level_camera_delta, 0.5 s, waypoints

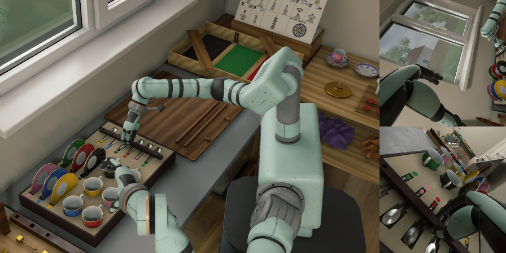R -136 1190 1326, -4 100 -1, -49 -3 -87, 11, tips 13 29 104, 18 53 105, 3 53 105. L -123 808 741, -54 77 34, 18 50 -84, 81, tips 13 10 103, 18 -89 104, 3 -90 105. Camera 1259, 4 64 77, 100 -7 0

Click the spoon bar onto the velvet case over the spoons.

R500507501500500500489t504536480i499476489m501486493 L500500500t500500500i500500500m500500500
